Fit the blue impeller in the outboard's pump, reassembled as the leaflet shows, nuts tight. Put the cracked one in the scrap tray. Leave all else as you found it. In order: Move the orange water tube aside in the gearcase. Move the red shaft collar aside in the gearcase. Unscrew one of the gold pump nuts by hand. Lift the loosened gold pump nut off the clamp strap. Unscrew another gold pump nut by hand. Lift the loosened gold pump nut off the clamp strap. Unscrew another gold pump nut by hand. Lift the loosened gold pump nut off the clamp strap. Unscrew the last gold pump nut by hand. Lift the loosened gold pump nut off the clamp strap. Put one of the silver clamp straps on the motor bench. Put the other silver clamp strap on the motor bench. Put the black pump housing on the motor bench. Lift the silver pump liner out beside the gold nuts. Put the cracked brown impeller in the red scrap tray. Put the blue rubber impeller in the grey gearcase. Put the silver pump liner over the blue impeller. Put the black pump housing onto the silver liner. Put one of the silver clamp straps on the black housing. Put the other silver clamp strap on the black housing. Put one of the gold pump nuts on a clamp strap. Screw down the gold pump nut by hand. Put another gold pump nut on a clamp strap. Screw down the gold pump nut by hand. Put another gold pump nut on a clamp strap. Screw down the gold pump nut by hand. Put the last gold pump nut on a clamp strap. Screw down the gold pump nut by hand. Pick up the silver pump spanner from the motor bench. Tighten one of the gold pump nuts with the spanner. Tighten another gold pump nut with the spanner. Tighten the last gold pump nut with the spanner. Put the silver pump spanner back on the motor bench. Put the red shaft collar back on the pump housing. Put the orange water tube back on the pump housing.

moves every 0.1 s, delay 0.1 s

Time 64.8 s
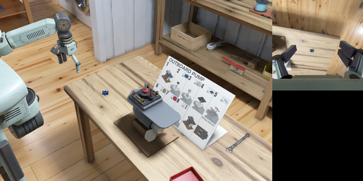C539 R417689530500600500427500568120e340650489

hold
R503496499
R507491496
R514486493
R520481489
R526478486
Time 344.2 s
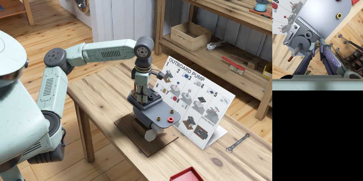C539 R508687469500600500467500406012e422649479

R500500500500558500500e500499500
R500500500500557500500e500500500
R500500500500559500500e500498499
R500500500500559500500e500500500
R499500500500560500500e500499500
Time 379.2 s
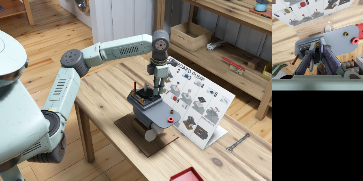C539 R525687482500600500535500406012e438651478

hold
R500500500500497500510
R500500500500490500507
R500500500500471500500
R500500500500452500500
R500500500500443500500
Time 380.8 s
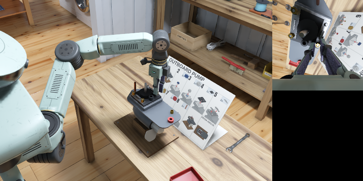C539 R525686482500600500552500585013e436638473

R500501500500548500500
R500501500500556500500
R500501500500560500500
R500501500500560500500
R500500500500558500500
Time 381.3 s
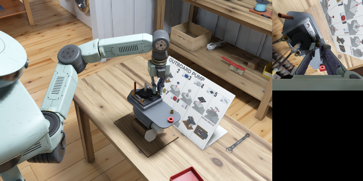C539 R525686482500600500600500509011e437644476

R500500500499559500500
R501500500499558500500
R501500500500558499500e501508503
R500500500500554499510e499498500
R500500500500532500507
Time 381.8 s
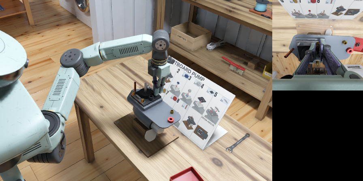C539 R525687482500600500562500422011e438650478

R500500500500504500500
R500500500500474500500
R500500500500452500500
R500500500500443500500
R500500500500442500500
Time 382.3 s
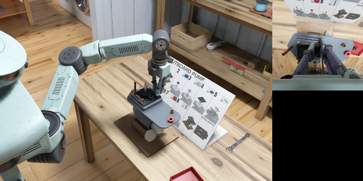C539 R525687482500600500577500436018e437647477

R500500500500440500500
R500500500500440499500
R499500500500442500500e498497499
R499500500500441500500e500502501
R501500500500442500500
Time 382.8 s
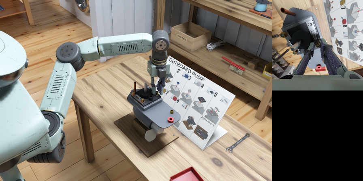C539 R525687482500600500595500531018e436641475

R501499500500446500481e499492496
R500499499500469500500
R500500500500498500500
R500501500500527500500
R500501500500548500500
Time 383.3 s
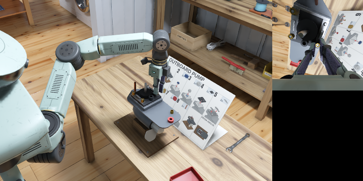C539 R525686481500600500559500580013e436639474

R500501501500557500500
R501501501500559500500
R501501501500559500500e503516506
R501501501500558499500
R500501500499559499500
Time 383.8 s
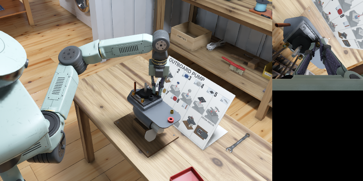C539 R525686482500600500599500487012e437646477

R501500500500557500500
R501500499500544500500
R499500499500481500500
R500500500
hold
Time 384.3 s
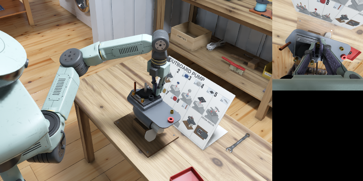C539 R525687482500600500586500450013e438649478

hold
hold
R500500500500500499510
R500500500500500499508
hold
hold
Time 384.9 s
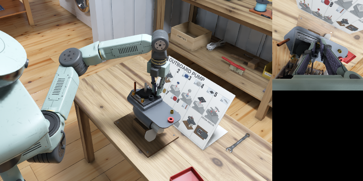C539 R525687482501600500588499452018e437649478

hold
hold
R500492500500500501500
R501486499500499501500
R504486495500496501500
R507491491500492501500
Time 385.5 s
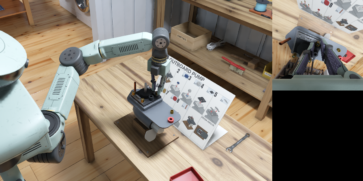C539 R525683482500600500588500453020e438647477

R512498483500488500500
R517504476500484500500
R520509471500481500500
R522513469500479500500
R520515471500481500500
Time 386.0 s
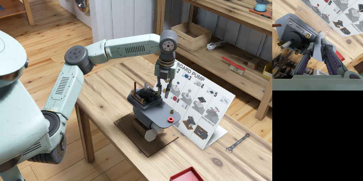C539 R532683471499600500597501476020e445644475

R516514477500484500500
R511511485500488499500
R507509491500492499500
R502505496
hold
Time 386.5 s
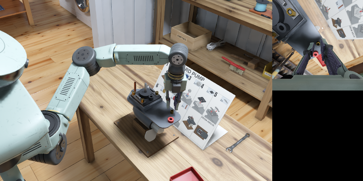C539 R540690461500600500600500503020e452644473

R500500500
hold
hold
R500501499500504500500
R500504499500508500500
R501508499500506500500
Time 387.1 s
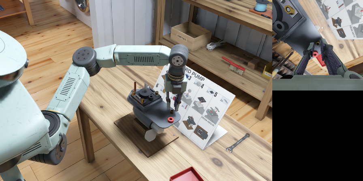C539 R540691460500600500600500501020e452644473

R500510499
R500510499500501500500
R500509500e500508503
hold
hold
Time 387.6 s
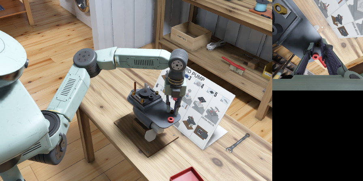C539 R540695460500600500600500495020e452647474

hold
R499500500500500500480
hold
hold
hold
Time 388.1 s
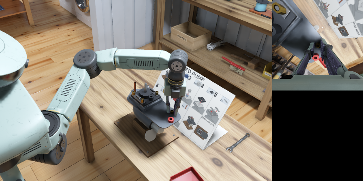C539 R540696460500600500600500495018e452648474

hold
hold
hold
hold
R500491501500496500500
R497481504500491500500
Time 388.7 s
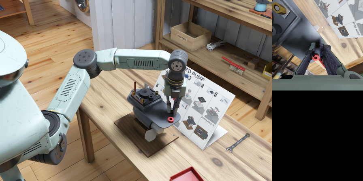C539 R540696460500600500600500495011e452648474

R490476513500482500500
R483477524500473500500
R475476536500463500500
R469478543500458500500
R466482547500455500500
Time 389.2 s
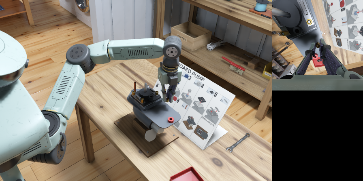C539 R533684470500600500593500536011e445640473

R467488545500457501500
R471496541500462501500
R478503531500470500500
R486508520500479500500
R494511509500489500500
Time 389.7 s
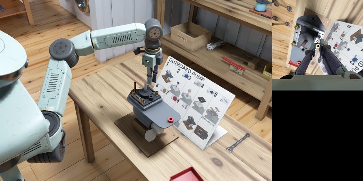C539 R517679492500600500544500590011e430635473

R498508502501495501500
hold
R500500500500500500500
hold
hold
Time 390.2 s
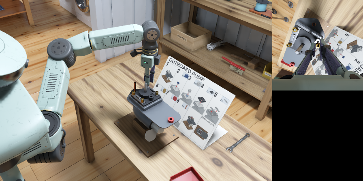C539 R515682494500600500534500594011e429635473

hold
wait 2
R500502499
R500504499
R500505500
R500506500
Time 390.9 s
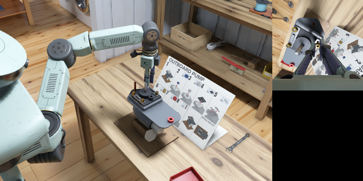C539 R515683494500600500534500594011e428636473

R500506500
R500506500
R500505500e499506503
R500503500
hold
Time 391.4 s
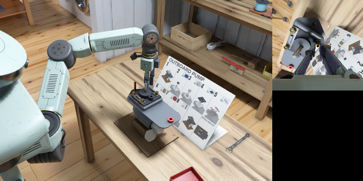C539 R515686494500600500534500594011e428638474

hold
R500501500500503500500
R501501500500509500500
R501501500500527500500
R500501500500546500500
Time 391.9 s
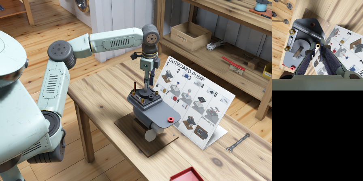C539 R515686494499600500545500589011e428638475

R500501500500554499500
R500501500500556499500
R501501500500557500500
R501501500500555500500
R501501500499555500500
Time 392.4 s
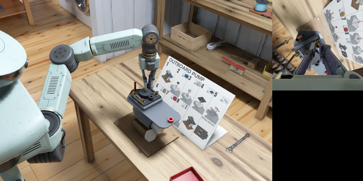C539 R515686494500600500600500509011e428645477

R501501500499552500510
R501500500500530500507
R500500500500502499500
R500499500500473500500
R500499500500452500500
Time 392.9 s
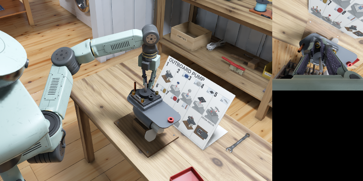C539 R515686494500600500592500461018e429648478

R500500500500443500500e498491497
R499500500500442500500
R500500500500442500500
R500500500500441500500
R500500500500441500500
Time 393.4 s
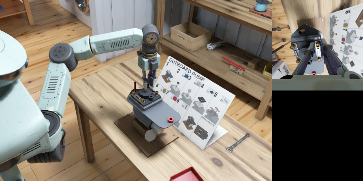C539 R515686494500600500579500561018e428642476

R500499500500445500490
R500499500500468500500
R500500500500498500500
R500501500500527500500
R500501501500548500500
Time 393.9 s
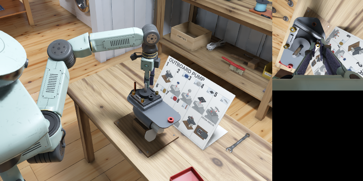C539 R515686494500600500538500593013e428637474

R500501501500557499500e501517508
R500501501500559499495
R501501501500559500500
R501501501500558500504
R501501501500559499500
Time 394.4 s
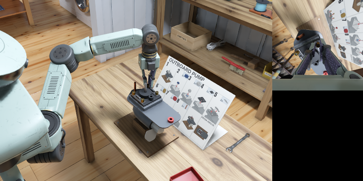C539 R515686494499600500599501512012e428644477

R501501501500555499500
R501501500500535500500
R501500500500513500500
hold
hold
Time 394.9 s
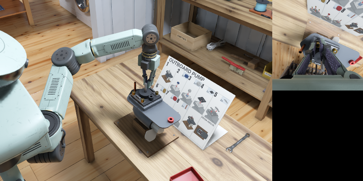C539 R515686494499600500587500450012e429648479

R501500500500496499510
R501500500500490500507
R501500500500471500500
R500501499500452500500
R500500500500444500500e497492497
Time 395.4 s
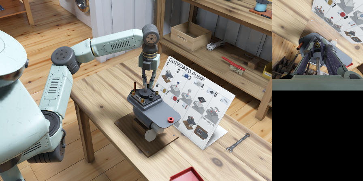C539 R515686494500600500598500479019e429647478

R500499500500441500500
R500500500500441500500
R500500500500442500500
R500500500500442500500
R500500500500446500489
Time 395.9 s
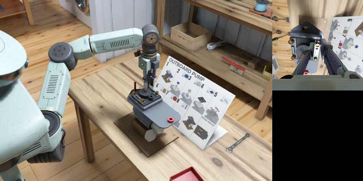C539 R515686494500600500563500577019e428641476

R500499500500468500500
R500499500500496500500
R500500500500527500500
R500500501500549500500
R500500501500558500500e500517507
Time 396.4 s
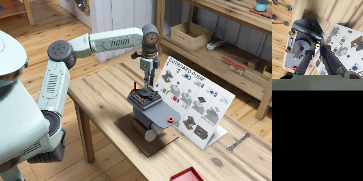C539 R515686494500600500554500584012e428638474

R500500501500558499495
R500500501500560499500
R501500501500559500504
R501500501500557500500
R501500501500554499510
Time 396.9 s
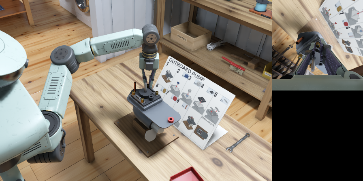C539 R515686494499600500599501490012e429646478

R501500500500532499507
R500501499500503500500
R500500499500473500500
R500500500500451500500
R500500500500444500500
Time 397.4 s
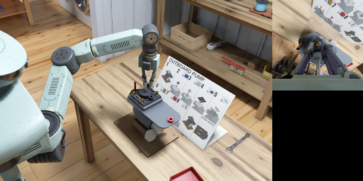C539 R515686494500600500598500480019e429648478

R500500500500442500500e497490496
R500500500500440500500
R500500500500442500500
R500499500500442500500
R500499500500445500489
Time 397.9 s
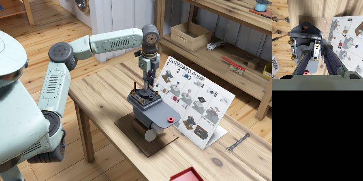C539 R515687494500600500563500577019e428641476

R500500500500468500500
R500500500500498500500
R500500500500527500500e500510505
R500500501500548500500
R500500501500557500500
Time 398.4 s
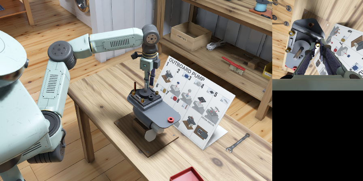C539 R515686494500600500545500589013e428639475

R500500501500559500495
R500500501500560499500
R500500501500559499500
R501500501500558499500
R501500501500555500500
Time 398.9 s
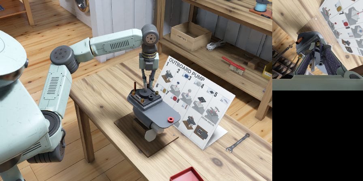C539 R515686494500600500600500490012e428646478

R501500500500535500504
R501500500
R501500500500502499500
hold
hold
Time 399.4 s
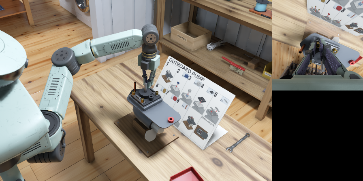C539 R515686494500600500587500450012e429649479

hold
R501500500500496500510
R501500500500490500507
R501500500500471500500
R500500500500452500500e498492497
R500500500501443500500
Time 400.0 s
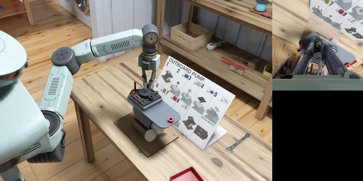C539 R515686494500600500595500469019e429648478

R500500499500442500500
R500500499500441500500
R500499500500441500500e498489495
R500499500500441500500
R500500500500445500489
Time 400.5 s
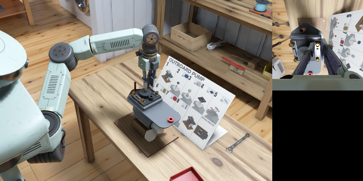C539 R515687494500600500579500561019e428641476

R500500500500468500500
R500500500500497500500
R500500501500527500500
R500500501500548500500
R500500501500557499495
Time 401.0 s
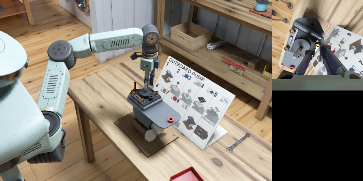C539 R515686494500600500546500589012e428639475

R500500501500559499500
R500500501500559500504
R501500501500559500500
R501500501500558499500
R501500501500555499510
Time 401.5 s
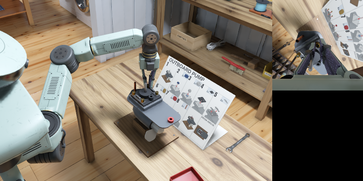C539 R515686494499600500599501512012e429646478

R501500500500531499507e501508503
R500500500500502500500
R500500500500474500500
R500500500500452500500
R500500499500442500500
